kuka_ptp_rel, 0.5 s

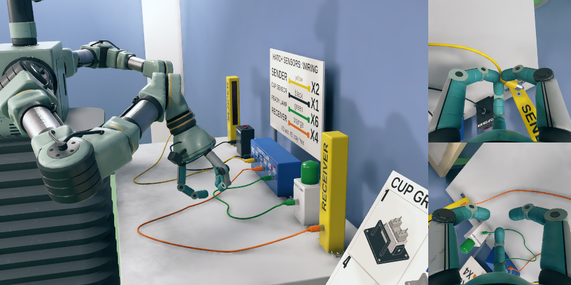R joints 40 69 -30 130 105 -128 -28, 435 -411 142, 39 -20 -90, -40 84 -36, 34, tips 0 -25 133, 21 12 132, -21 12 133. L joints 91 70 -103 115 92 -89 -10, 480 414 81, 30 16 -94, -8 99 14, 5, tips 0 11 133, 7 -5 132, -9 -7 133. Torso joints 396. Base. Camera 242 -1378 530, 19 94 -27, 98 -20 -3

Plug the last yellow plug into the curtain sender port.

R: PTP_REL {A1 -0.04, A2 0.15, A3 0.04, A4 0.22, A5 0.05, A6 0.06, A7 0.11}
R: GRIP(33.6)
L: PTP_REL {A1 -3.60, A2 -16.04, A3 2.01, A4 -31.29, A5 14.10, A6 -4.67, A7 -38.88}
L: GRIP(2.4)
